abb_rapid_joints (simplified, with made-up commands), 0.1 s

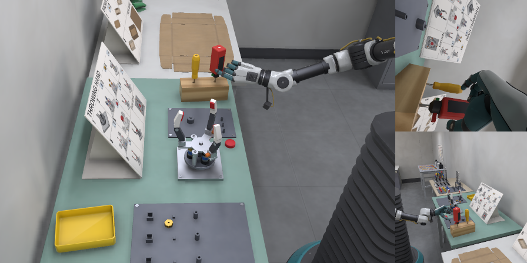R joints -16 54 77 -90 -32 83, 451 -604 149, 46 -87 -18, 86 38 34, 46, tips 15 5 124, 15 88 125, 6 44 74, -10 40 66, -21 39 59. Torso joints 398. Base. Camera 916 667 1013, -21 -72 -66, -97 23 6
MoveAbsJ [-16.2,53.7,77.5,-89.8,-31.8,82.7], v10, fine, tool0;
g_MoveTo 45.9;
Set_thumb [15.4,5.0,124.2];
Set_index [15.1,88.2,125.3];
Set_middle [6.4,43.6,73.9];
Set_ring [-9.8,40.4,66.0];
Set_little [-21.2,38.9,59.3];
Set_torso [397.6];
Set_base [0.0,0.0,0.0];

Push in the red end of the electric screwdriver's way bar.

MoveAbsJ [-10.5,52.0,68.2,-104.0,-29.6,95.9], v600, fine, tool0;
g_MoveTo 45.8;
Set_thumb [15.4,4.6,124.2];
Set_index [15.2,88.6,125.3];
Set_middle [6.4,43.2,73.4];
Set_ring [-9.8,40.5,66.1];
Set_little [-20.9,39.0,58.5];
Set_base [-0.2,0.0,0.0];
